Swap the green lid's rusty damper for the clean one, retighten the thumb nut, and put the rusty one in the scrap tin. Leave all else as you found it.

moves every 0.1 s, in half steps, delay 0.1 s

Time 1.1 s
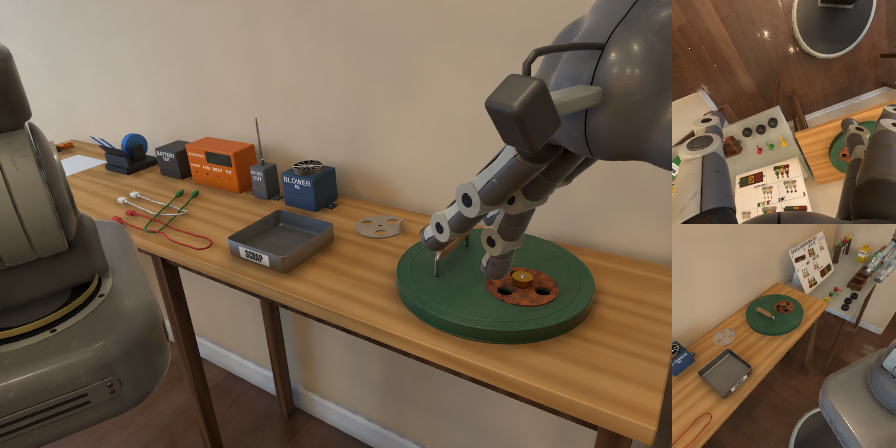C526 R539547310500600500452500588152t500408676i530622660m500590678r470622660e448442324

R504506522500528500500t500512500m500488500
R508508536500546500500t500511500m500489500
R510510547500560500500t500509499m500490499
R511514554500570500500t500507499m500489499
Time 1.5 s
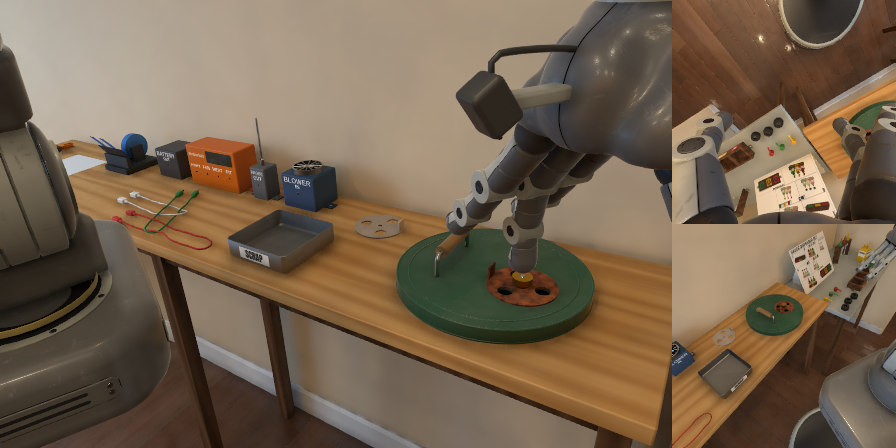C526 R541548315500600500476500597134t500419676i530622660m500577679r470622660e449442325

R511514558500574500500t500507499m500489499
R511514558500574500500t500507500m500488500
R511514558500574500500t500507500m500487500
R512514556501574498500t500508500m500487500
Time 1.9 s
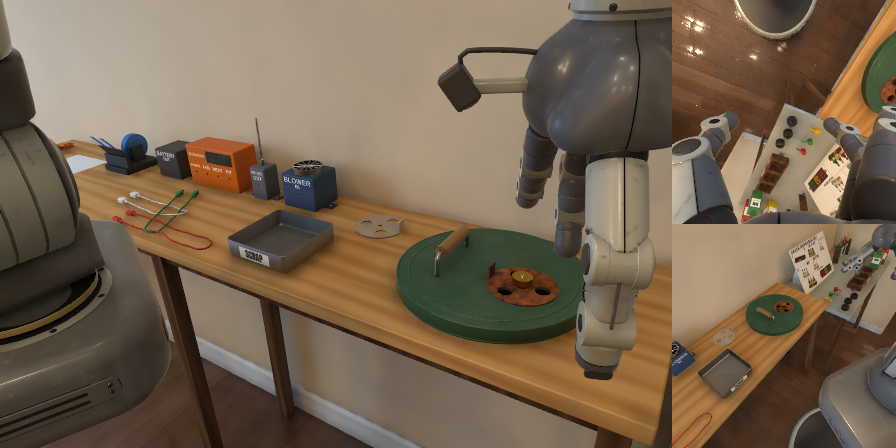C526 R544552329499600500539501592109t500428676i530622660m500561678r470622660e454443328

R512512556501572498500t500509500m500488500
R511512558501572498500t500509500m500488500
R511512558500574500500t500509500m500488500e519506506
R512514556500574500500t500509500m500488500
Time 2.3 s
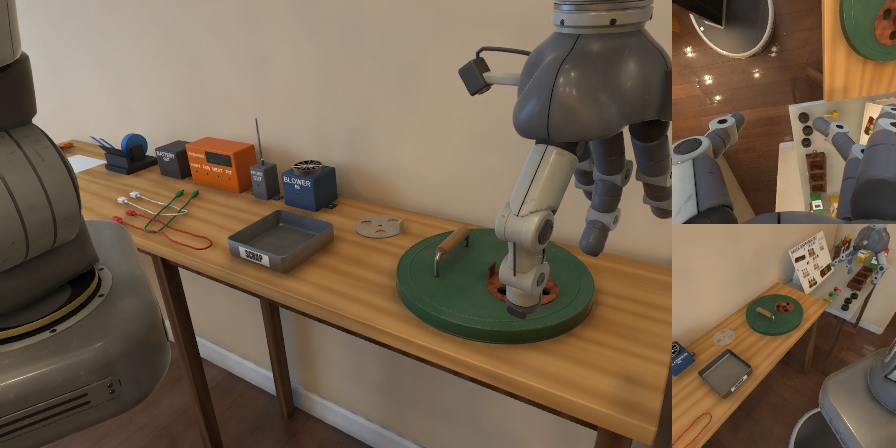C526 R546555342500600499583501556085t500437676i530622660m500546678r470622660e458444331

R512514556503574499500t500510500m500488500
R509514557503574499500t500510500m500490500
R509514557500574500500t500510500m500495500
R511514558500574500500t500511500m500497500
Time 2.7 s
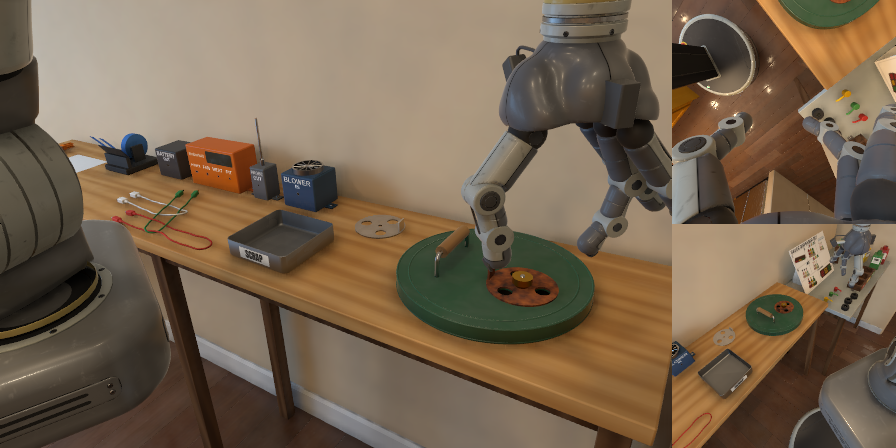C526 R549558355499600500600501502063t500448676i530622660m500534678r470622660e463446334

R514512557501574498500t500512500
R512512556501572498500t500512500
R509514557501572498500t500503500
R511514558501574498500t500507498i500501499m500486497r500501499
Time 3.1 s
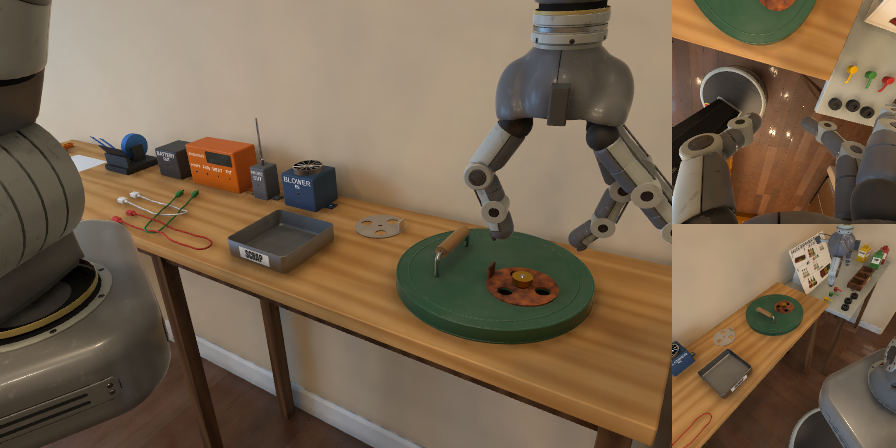C526 R552561367500600500585500448050t500460676i530622660m500533678r470622660e468447340

R512514556500574500500t500504500i500503497m500499500r500503497e525512520
R512514556500574500500t500509499i500502498m500490498r500502498e527512521
R512514556501574498500t500519496i500499501m500479493r500499501
R511514558501574498500t500501500i500505496m500505501r500505496
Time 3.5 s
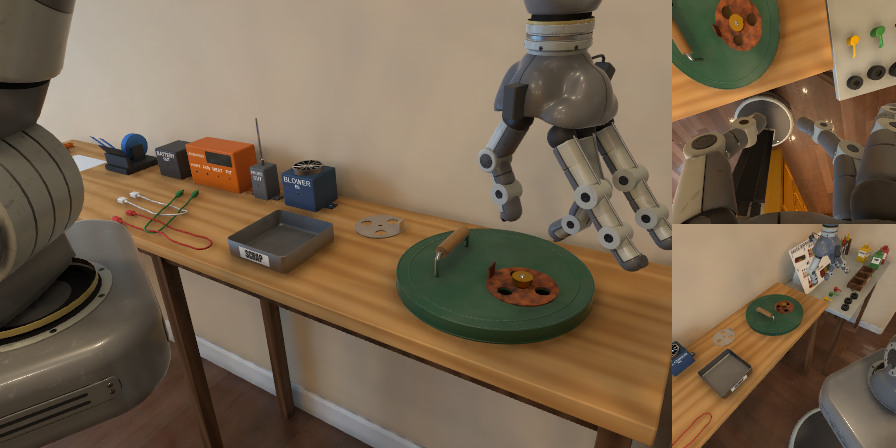C526 R555565380500600500543500410029t500468675i530621661m500521675r470620661e474450345

R511512558501574498500t500497501
R512514556500574500500i500504496r500504496
R512518556500574500500
R511522558501572498500i500502498r500502498
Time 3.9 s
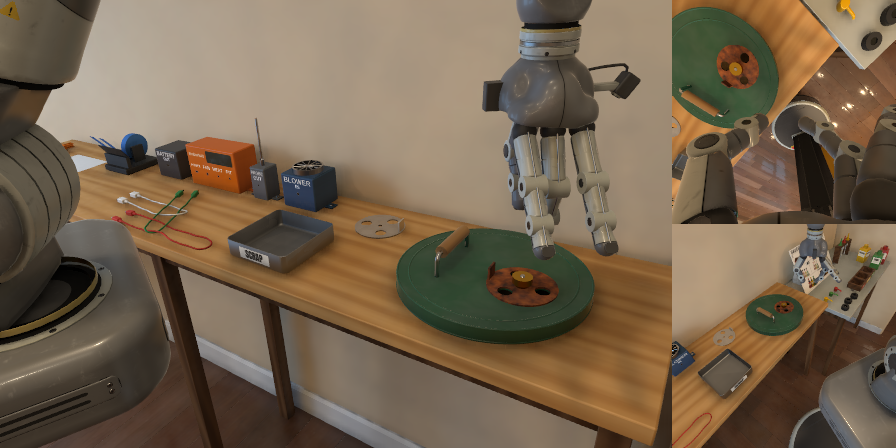C526 R557568392499600500486500401042t500466676i530622660m500531678r470622660e479454354

R511528558501572498500i500503497r500503497e520520536
R509536557501574498500e524526537
R513542554501574498500i500505496r500505496
R512548556500574500500
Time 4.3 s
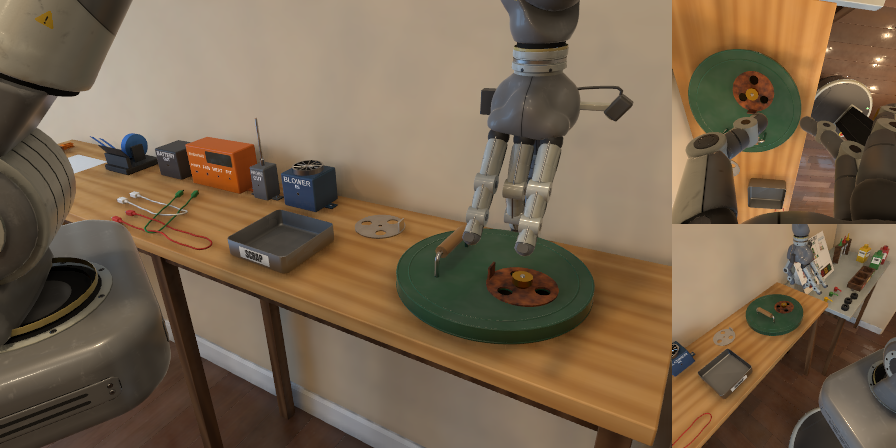C526 R560576405500600500435500424043t500466676i530622660m500532678r470622660e484459363

R511552558500574500500i500503497r500503497
R510546549501562498500
R506534535501546498500e503520545
R505524525501536498500e491516556
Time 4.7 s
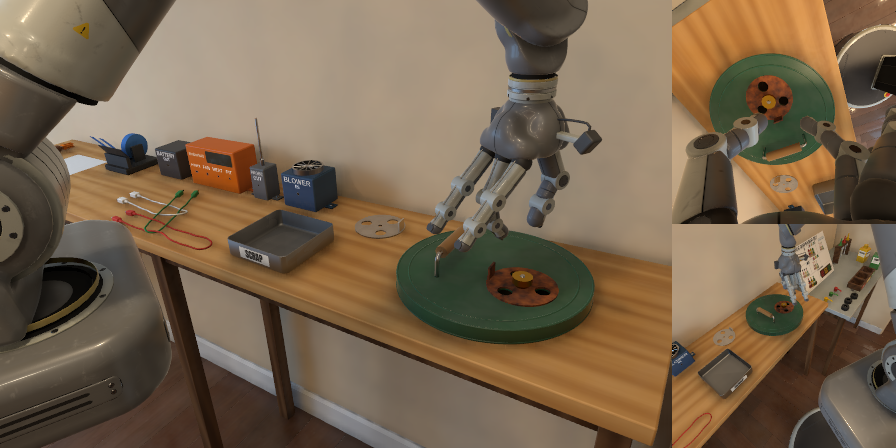C526 R562586416499600500407499462043t500466676i530625657m500532678r470625657e488466374

R506524523501530498500e480520571
R505524525501528498500e473524580
R504520522500528500500e474528578
R502510513501516498500e483518549
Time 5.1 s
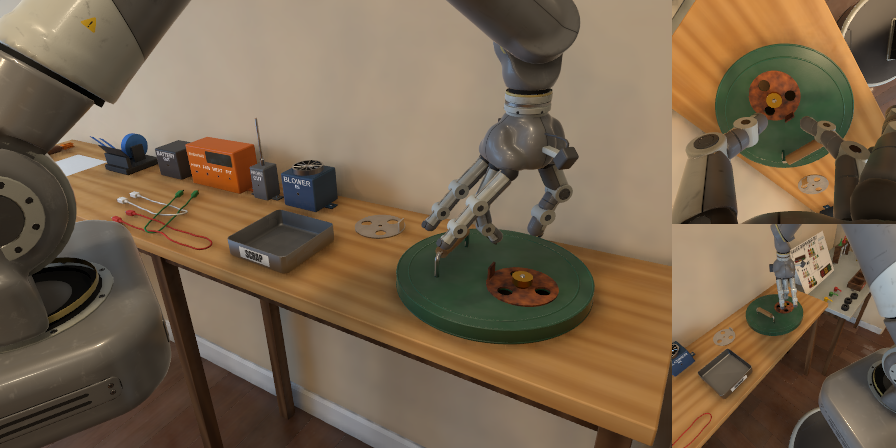C526 R563591421499600500401499485043t500466676i530625657m500532678r470625657e484472391

R501504503501504498500
hold
R501498498
R500502500
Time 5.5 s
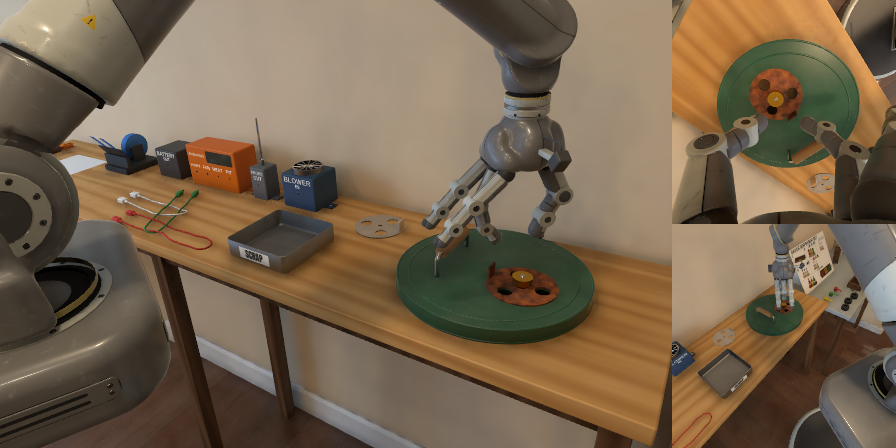C526 R564591421500600500401500487043t500466676i530625657m500532678r470625657e483472393

R506518500t500501500m500499500
R516538497e511530524
R520550496e512544537
R519554500498498499500e511548539
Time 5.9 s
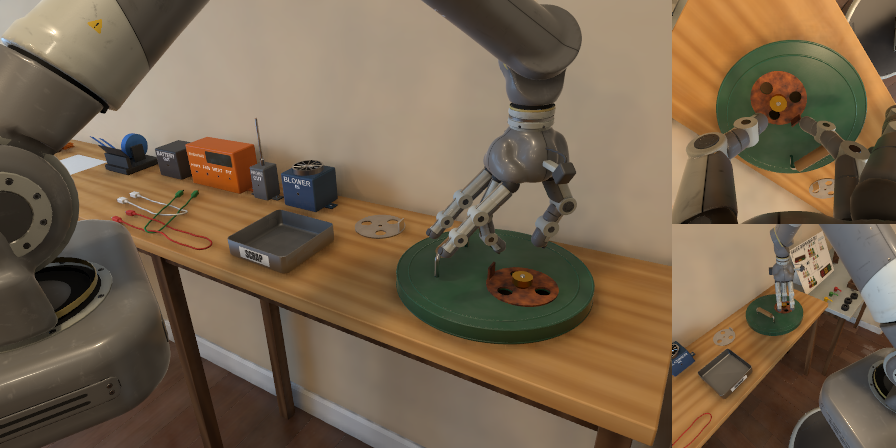C526 R566598421500600500401500486042t500466676i530625657m500531678r470625657e485478397

R511546497e506540533
R505534497e500528527
R500526500e498520520
R500524500e499518516
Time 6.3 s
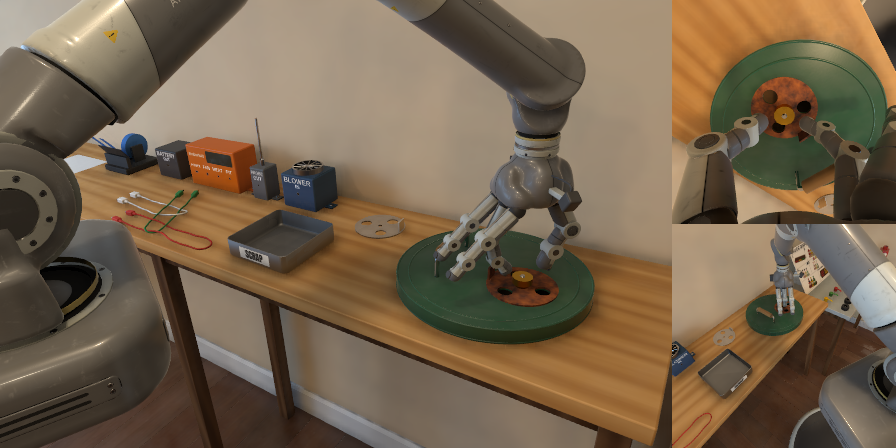C526 R568607420500600499401500486041t500467676i530625657m500531678r470625657e486486403

R500524500e500518515
R498522499e500516513
R500512500e500510508
R500504500e499504504
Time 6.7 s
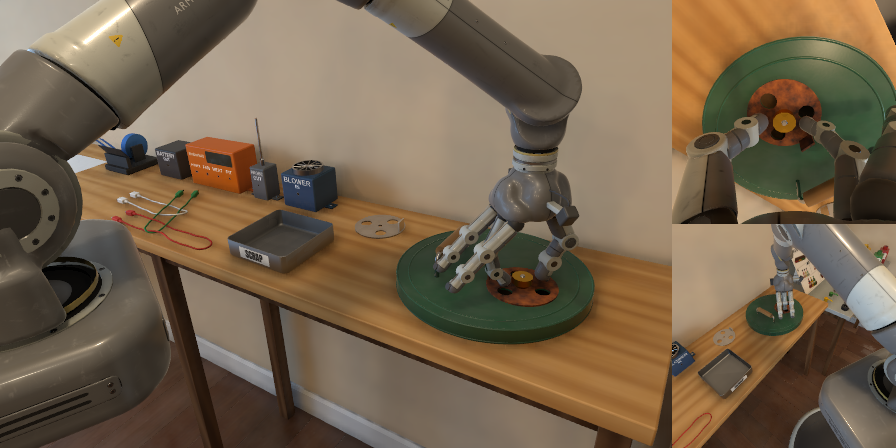C526 R568611421500600499401500486041t500467676i530625657m500531678r470625657e486489406

hold
hold
R500500500500498500500t500503500m500497500
R500500500500496500500t500511500m500489500
R501500498502494501500t500504499i500499501m500494499r500499501
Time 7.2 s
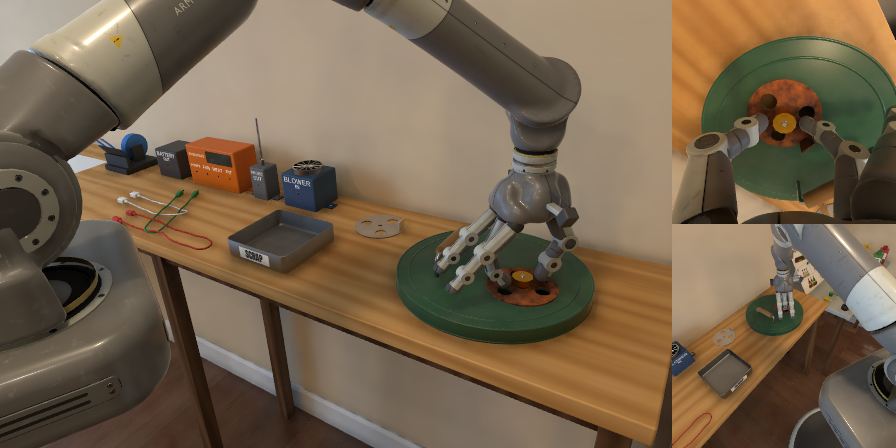C526 R568611421500600499401500485039t500468676i530625657m500530678r470625657e486489406

R499498497502494501500t500502500i500500501m500498500r500501500
R500498500500494500500t500504500
R500500500500486500500t500507499i500497502m500490498r500497502
R500500500500446500500t500513496i500494505m500480493r500494505
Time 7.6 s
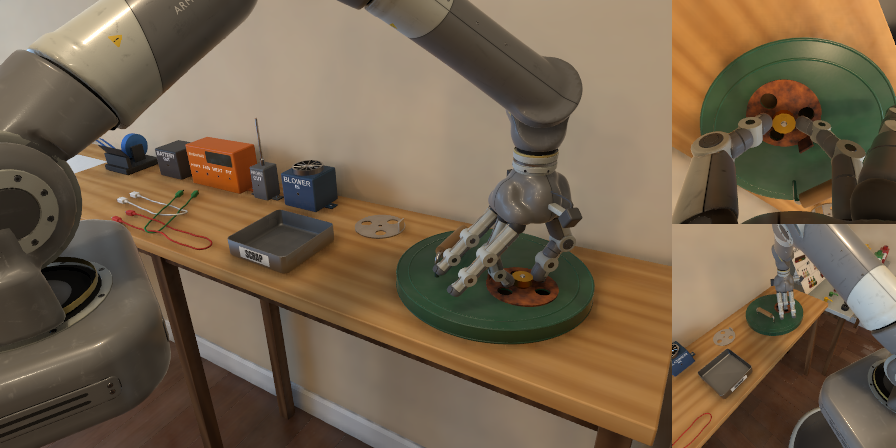C526 R568611421500600500402500479029t500473676i530624657m500526678r470625657e486488405

R500500500500406500500t500516494i500492506m500473490r500492507
R500500500500388500500i500493505m500475490r500493505
R500500500500384500500t500516494i500495504m500475490r500494504
R500500500500384500500i500498501r500495504
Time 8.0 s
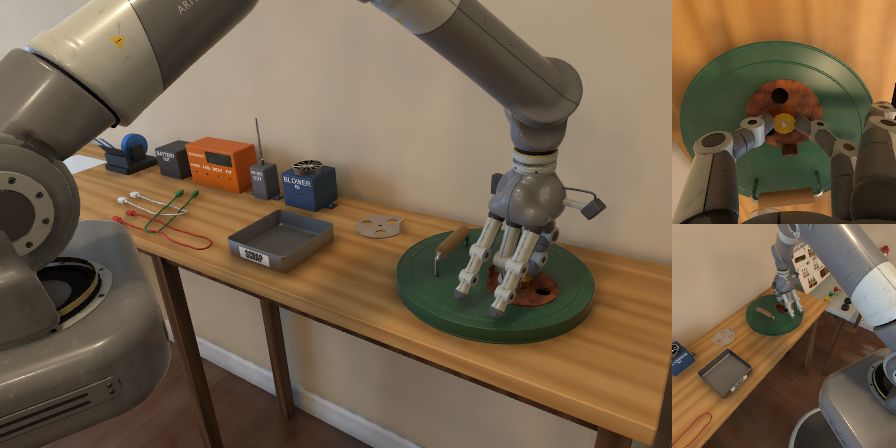C526 R568611420500600500439500420025t500475675i530610669m500523677r470613666e490485398

R501500498500384500500r500492505
R501500498502386501500i500500499r500492505
R500500500502386501500r500495503
R500500500500384500500r500495502
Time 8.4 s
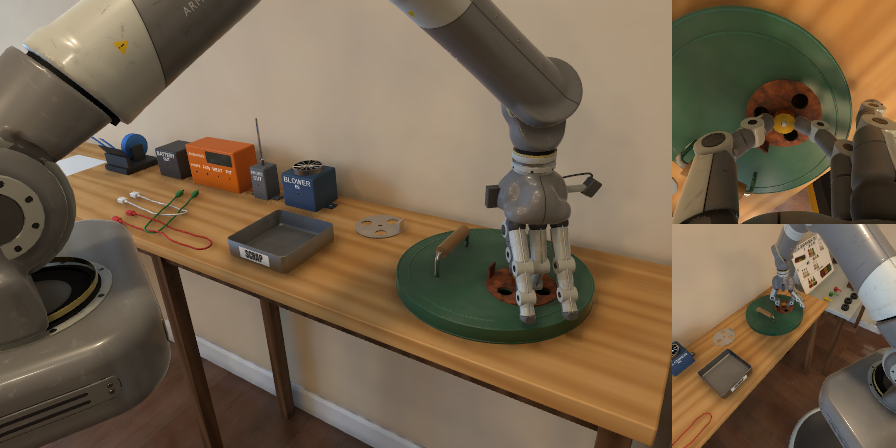C526 R568611420500600500524500403025t500475675i530603673m500523677r470605672e495483390

R500500500500384500500e523496459
R500500500500388500500r500496502
R500500500499390502500r500494503
R502500501499390502500
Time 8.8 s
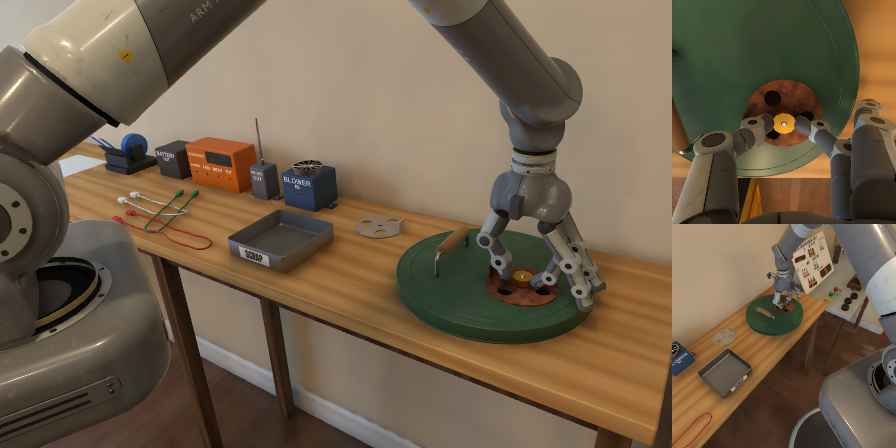C526 R568611420501600500590499457025t500475675i530602674m500523677r470601674e499482382

R500500500502390501500
R500500500502390501500
R500500500500392500500
R500500500500392500500
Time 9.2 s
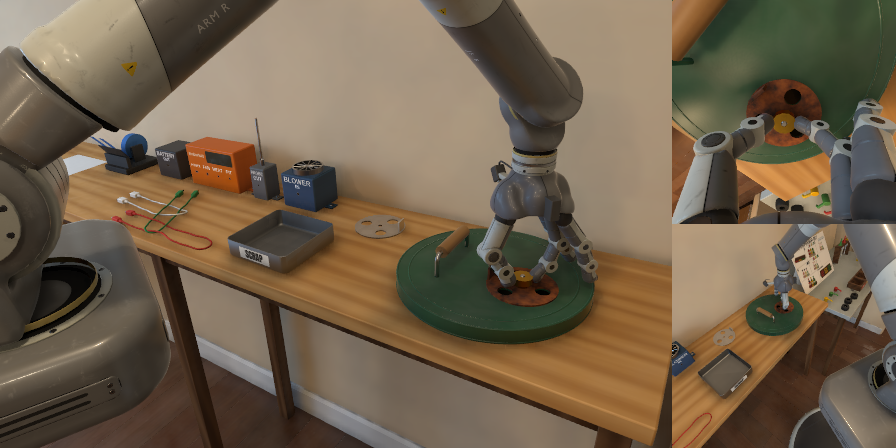C526 R568611420500600500592500540025t500475675i530602674m500523677r470596676e503483375

R500500500499394502500
R500500500499396502500
R500500500500396500500
R500500500500412500500
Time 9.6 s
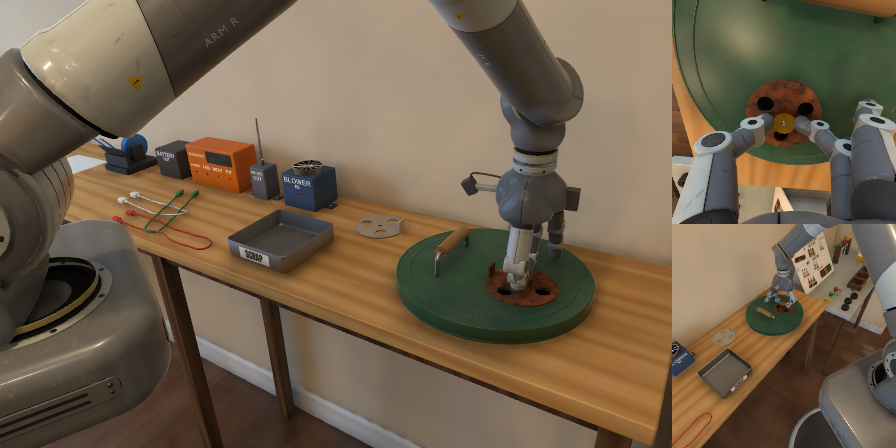C526 R568611420500600500533500594025t500475675i530602674m500523677r470596676e506484369

R500500500500454500500e509508484
R500500500500488500500
hold
hold
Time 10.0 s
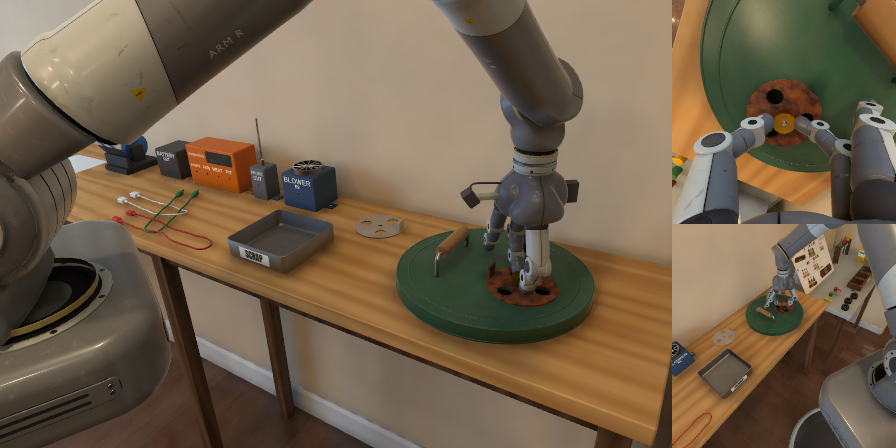C526 R568611420500600500503500600025t500475675i530602674m500523677r470596676e507485366

R500500500500502500500t500510497i500504498m500484495r500499500
R500500500500504500500t500502499i500501500m500497499r500499500
R500500500500508500500t500499500m500501500r500501500
R500500500500518500500t500497500m500502500r500501500
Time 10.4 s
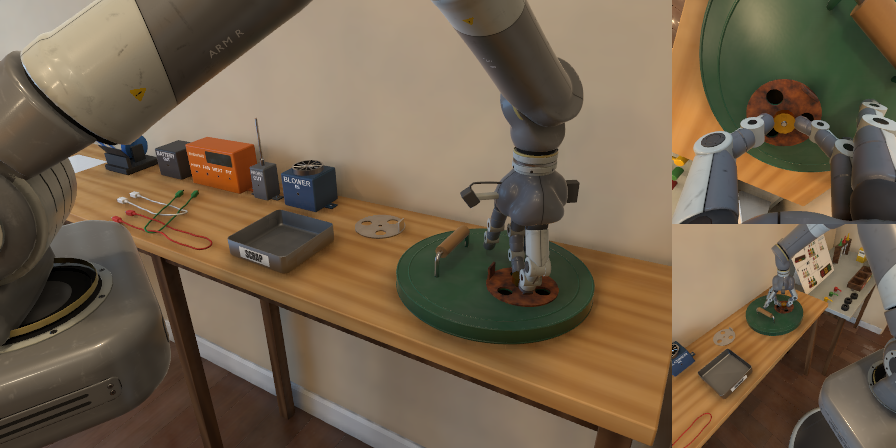C526 R568611420500600500505500600027t500474675i530604673m500524678r470595676e507485367

R500500500500554500500t500497500m500503500
R500500500500588500500
R499500502500602500500t500498500i500505497m500502500r500505497
R500500500500606500500
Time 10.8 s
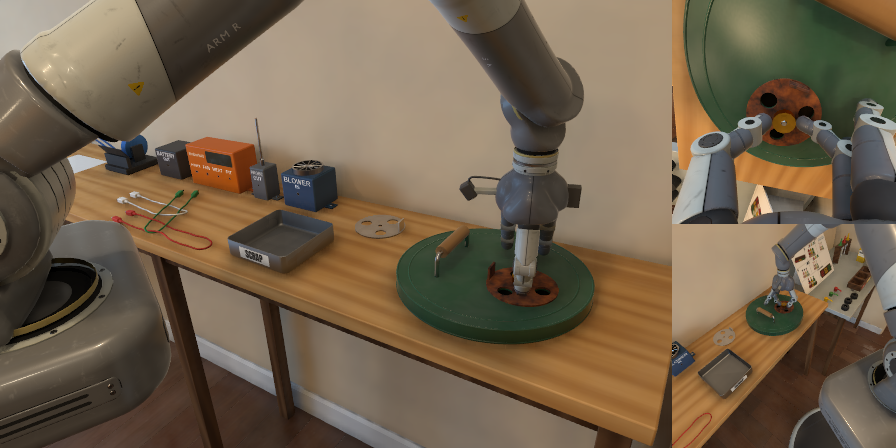C526 R568611420500600500552500586033t500471675i530601675m500527678r470596676e504484371

R500500500500606500500i500513491m500501500r500516491
R500500500500608500500t500499500i500509494m500501500r500519489
R500500500500610500500t500499500i500513490r500518488
R500500500500610500500i500509493r500512490
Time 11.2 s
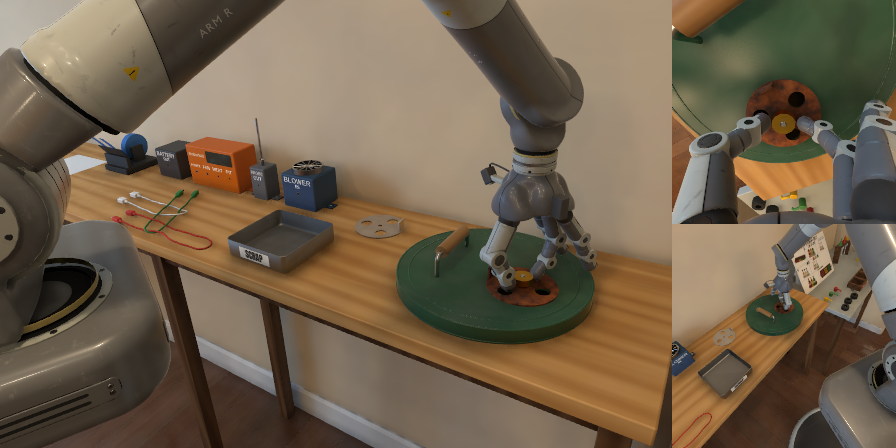C526 R568611420500600500598500519035t500470675i530610669m500528678r470614666e501483378

R500500500500610500500r500508493e486498525
R498500499500608500500i500505496
R498500499500610500500i500505496
R500500500500612500500i500505496
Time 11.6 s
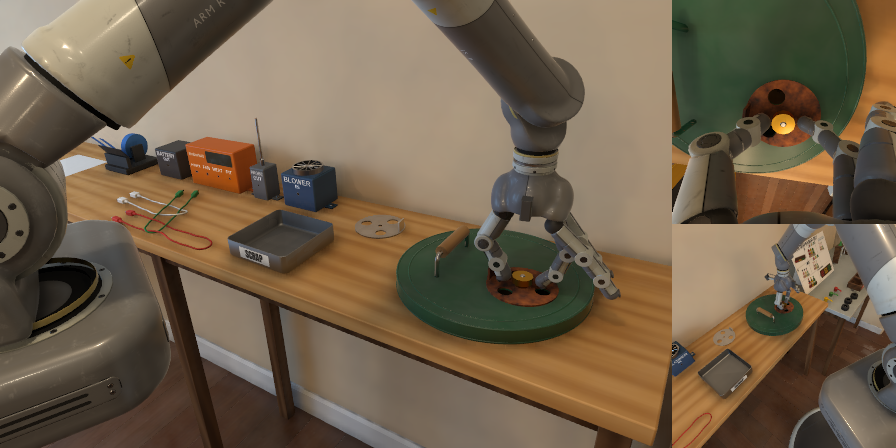C526 R568611420500600500579500439036t500469675i530615665m500529678r470623658e497482385

R500500500500614500500i500505496r500501499
R500500500500614500500i500505496
R500500500500614500500i500505496
R500500500498614499500i500505495
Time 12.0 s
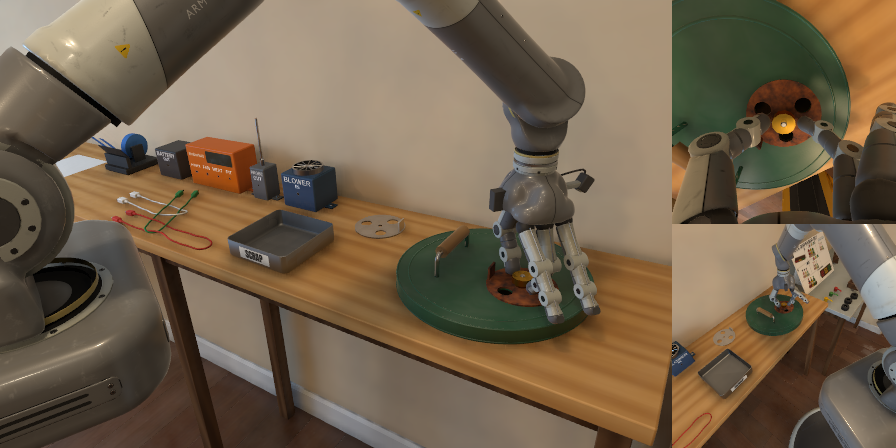C526 R568611420500600500503500400036t500469675i530620661m500529678r470624657e493484393

R500500500498614499500i500504496
R500500500500616500500i500504496
R500500500500616500500i500503497e481514534
R500500500498614499500
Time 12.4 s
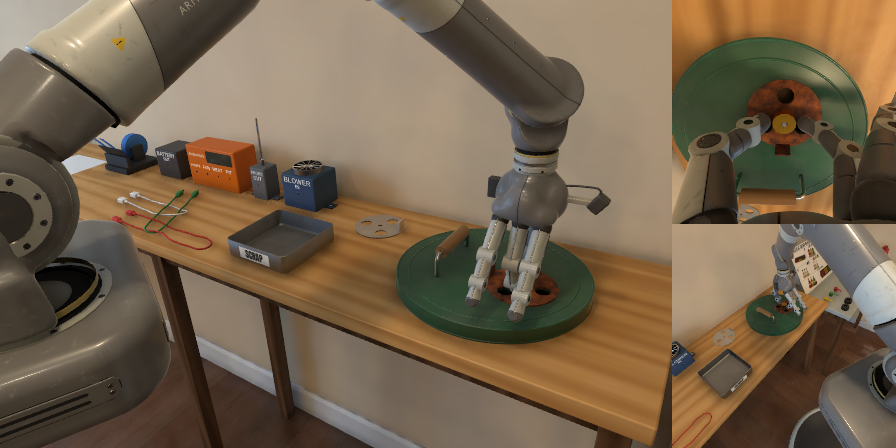C526 R568611420500600500423500436036t500469675i530620661m500529678r470625657e488487402

R500500500498596499500
R499500502500550500500i500503497
R501500498i500503497
Ri500503497
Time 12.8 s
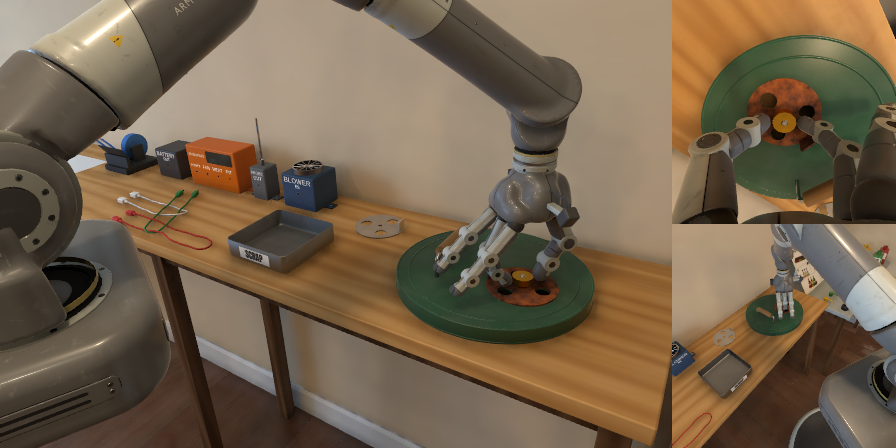C526 R568611421500600500401500486036t500469675i530618663m500529678r470625657e486489406

Ri500507494
Rt500504500m500495500
R500500500500498500500
R500500500500496500500t500504500
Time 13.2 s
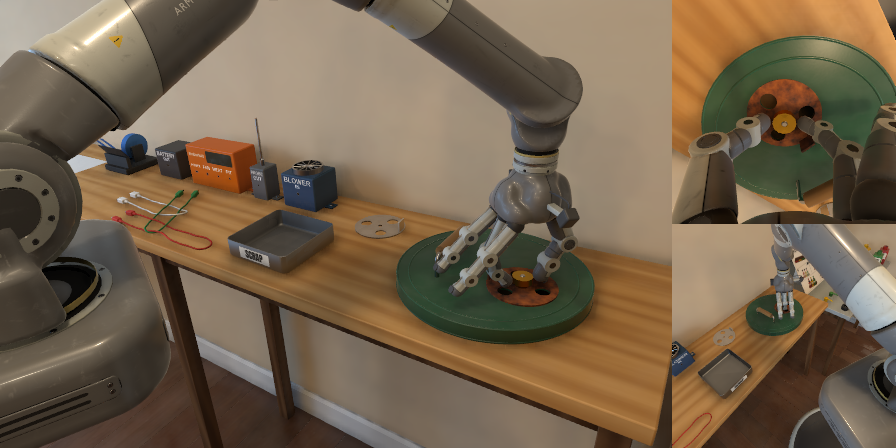C526 R568611421500600500401500485033t500471675i530623659m500527678r470625657e486489406

R500500500500494500500t500504500m500501500
R500500500500494500500t500501500m500497499
R500500500500492500500t500505499i500498502m500490497r500496503
R498500499500474500500t500509497i500494505m500482494r500493506
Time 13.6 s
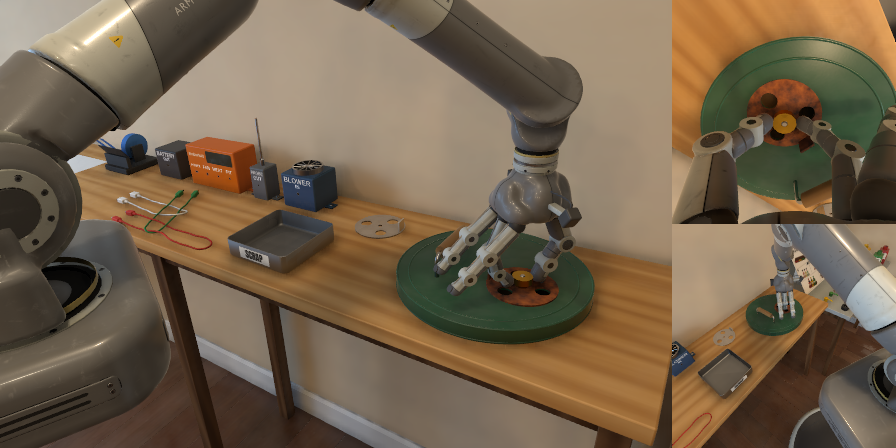C526 R568611421500600500402500482030t500473676i530625657m500526678r470625657e486489406

R500500500500434500500t500511496i500490508m500480493r500492506
R501500498500398500500t500512496r500492506
R501498498500386500500i500492506r500492506
R500498500500384500500i500492505r500492505e524482457
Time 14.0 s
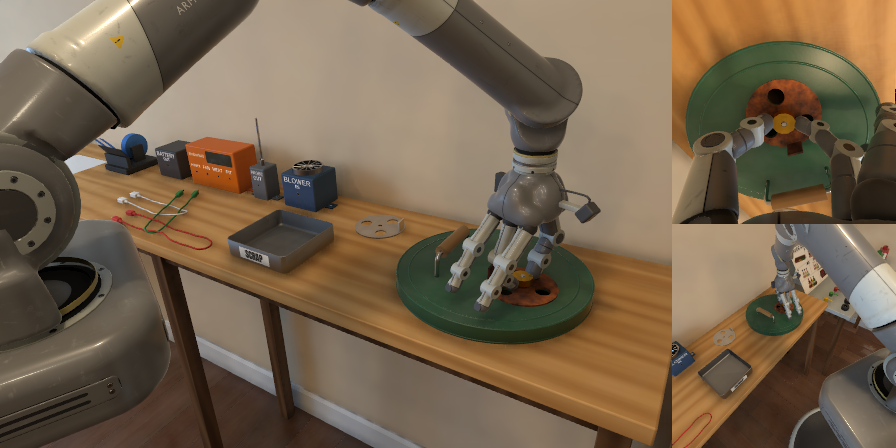C526 R568611420500600500428500431026t500474675i530616664m500523677r470615664e489486400

R502498501500384500500i500492505r500492505
R502498501502386501500i500492505r500492505
R500498500502386501500i500492505r500493504
R502500501502384501500i500492505r500493504
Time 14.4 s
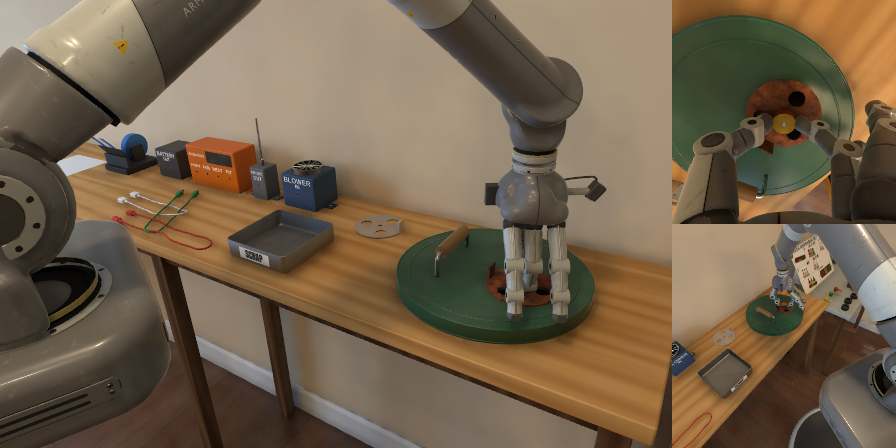C526 R568611420500600500509500400026t500474675i530606671m500523677r470606670e494483391

R502500501500384500500i500493504r500493504
R500498500500386500500
R500500500500388500500m500482494r500494503
R500500500502390501500
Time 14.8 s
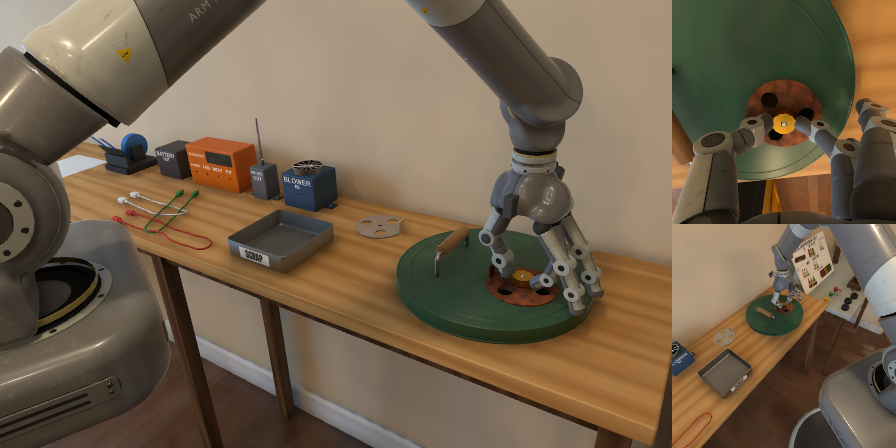C526 R568611420500600499583499444026t500474675i530599675m500523677r470599674e498482383

R500498500501390503500
R500500500499392502500
R500500500500390500500
R500500500500390500500e520506462
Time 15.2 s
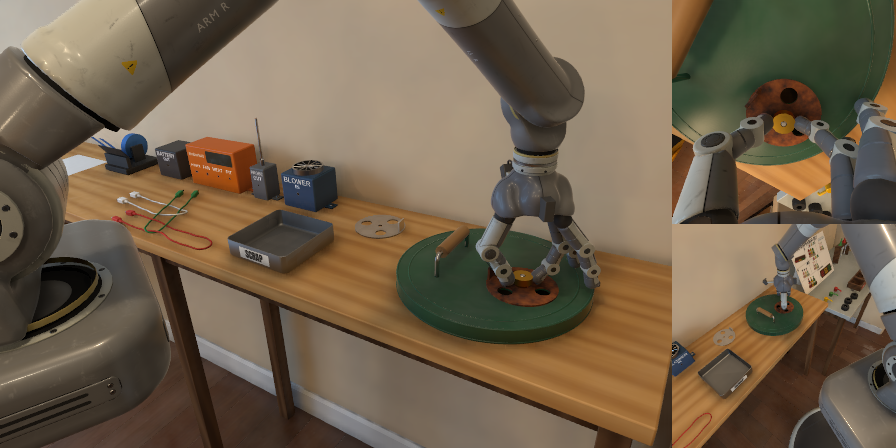C526 R568611420500600500597500525026t500474675i530598675m500523677r470595676e502483376

R500500500500392500500
R500500500500396500500
R500500500500396500500
R500500500499396502500
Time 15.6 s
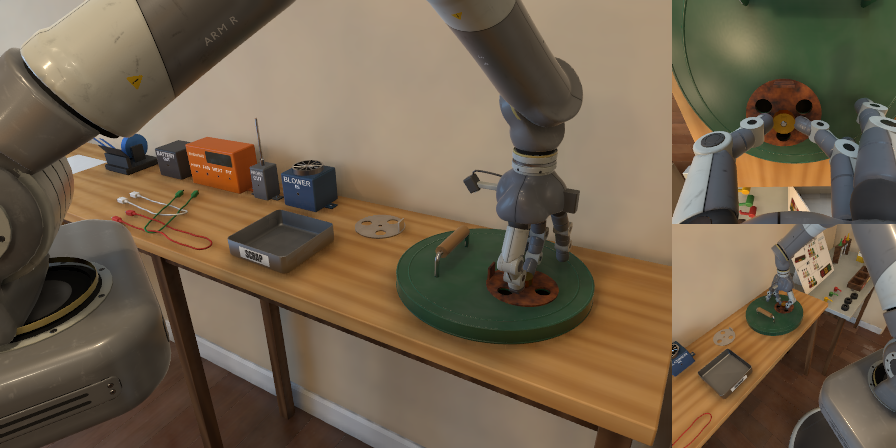C526 R568611420501600500546500589026t500474675i530598675m500523677r470595676e506484369

R500500500499424502500
R500500500500466500500
hold
hold
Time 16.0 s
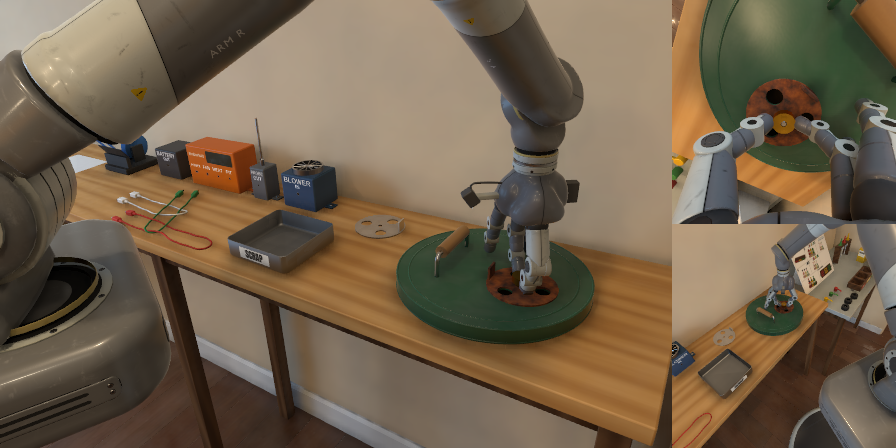C526 R568611420500600500502500600026t500474675i530598675m500523677r470595676e507485367

R500500500500504500500t500508497i500499500m500487496
R500500500500506500500t500502499m500496499
R500500500500510500500t500499500i500501500m500501500
R500500500500518500500t500498500i500501500m500502500
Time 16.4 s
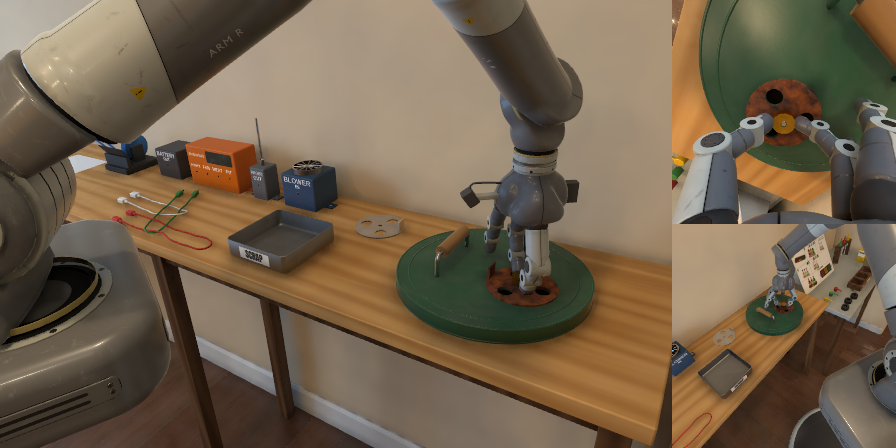C526 R568611421500600500506500600027t500473675i530597675m500524678r470595676e507485367

R500500500500552500500t500497500m500503500
R498500499500588500500
R497500501500602500500
R500500500500604500500t500499500i500513492m500502500r500514493
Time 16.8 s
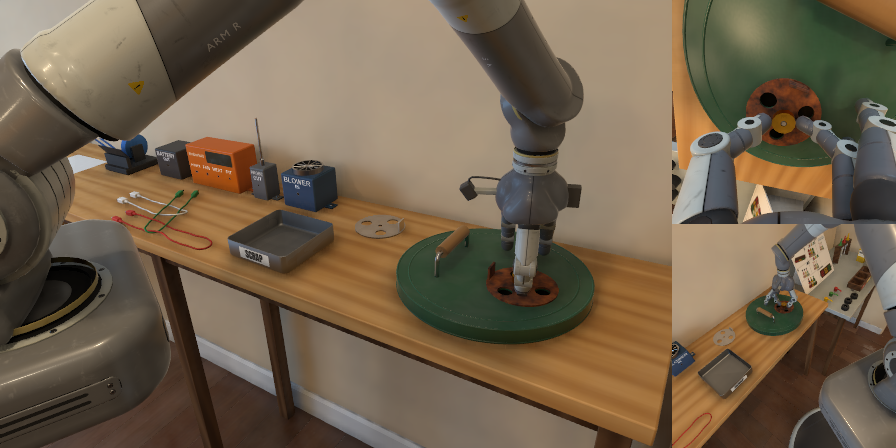C526 R568611420500600500552500586033t500470675i530598675m500527678r470595676e504484371

R502500501500606500500t500499500i500519488r500517491
R500498500500610500500i500519487r500517490
R498498499500610500500i500513490r500516489e486496525
R498500499500610500500i500509493r500513490
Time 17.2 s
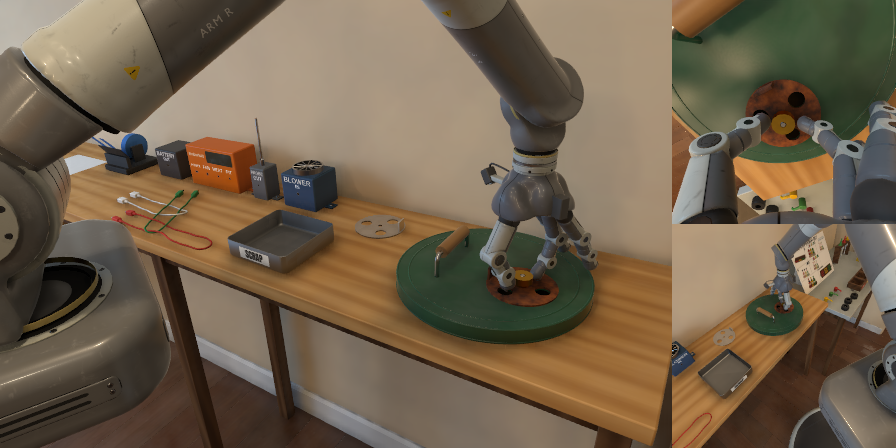C526 R568611421500600500598500519036t500470676i530616664m500528678r470612667e501482378

R500502500500608500500i500506495r500509492
R500500500500608500500
R500500500500610500500t500499500
R500500500500612500500i500501499r500503497
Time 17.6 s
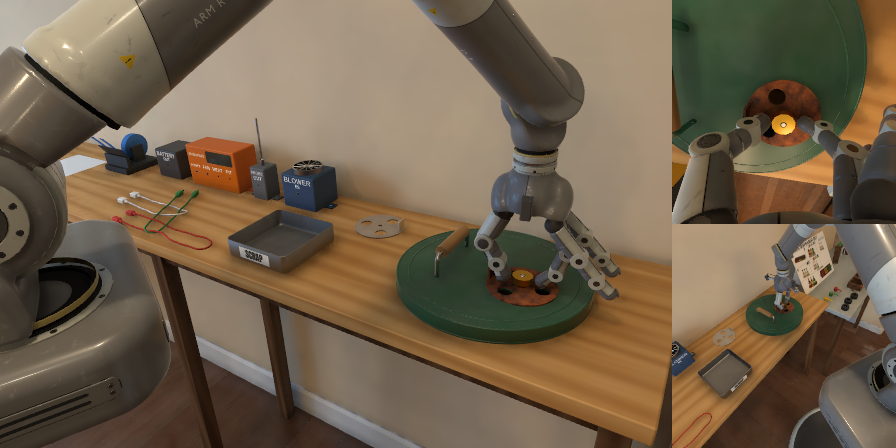C526 R568611420500600500579500439036t500469676i530624658m500529678r470619662e497482385

R500500500500614500500r500503497
R500500500500614500500r500506495
R500500500498614499500
R500500500498616499500e479506535
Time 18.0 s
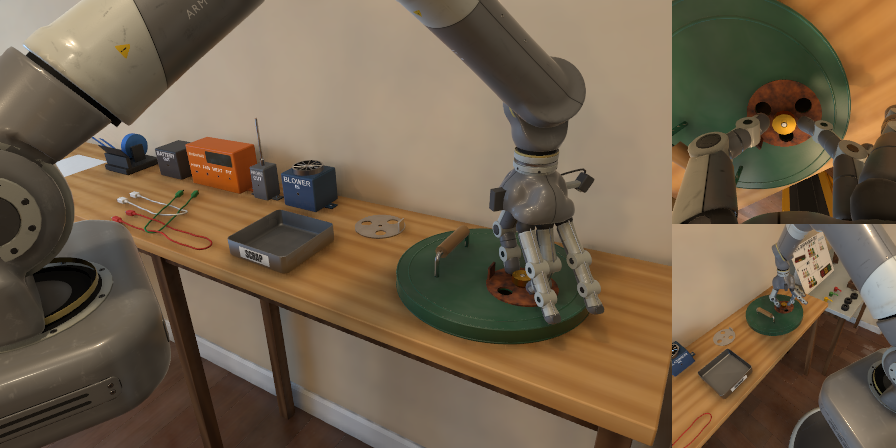C526 R568611420499600500503500400037t500469676i530624657m500529678r470620661e493484394

R499500502501616498500
R500500500501614498500
R498500499498614499500
R500500500498614499500
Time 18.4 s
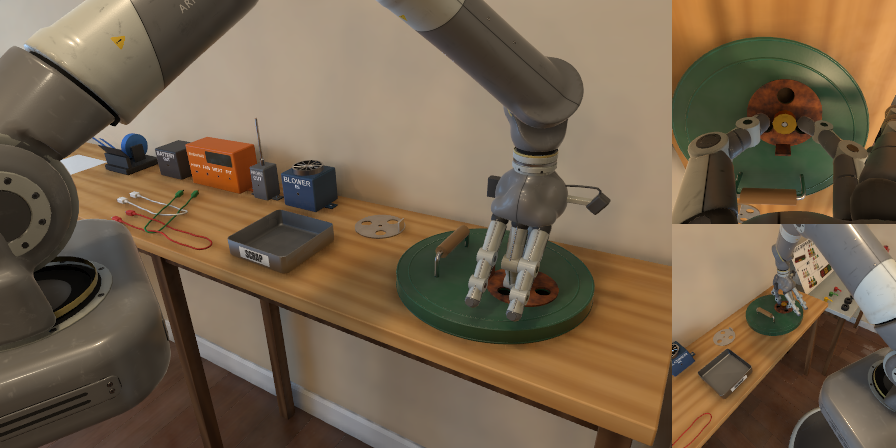C526 R568611421500600501431500427037t500469676i530624657m500529678r470624657e489485399

R500500500500596500500
R501500498500550500500
R501500498
R500500500500500500500
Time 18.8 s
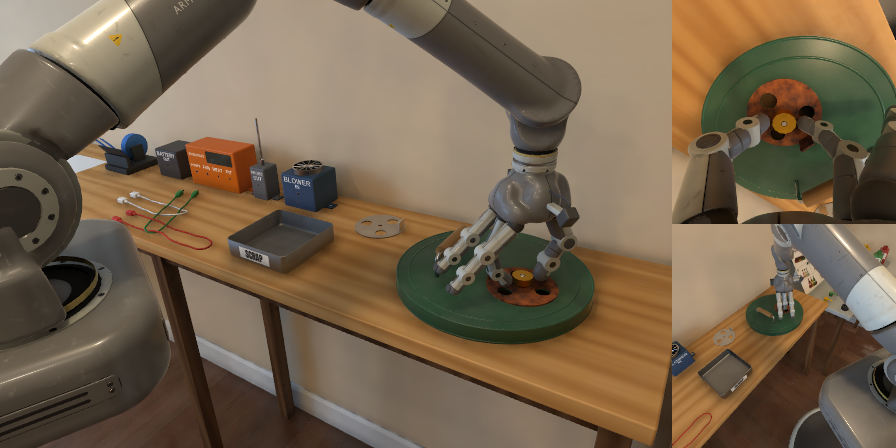C526 R568611420500600500401500486037t500469676i530624657m500529678r470624657e485489406

hold
R500500500500498500500t500504500m500495500
R500500500500496500500
R500500500500494500500t500504500
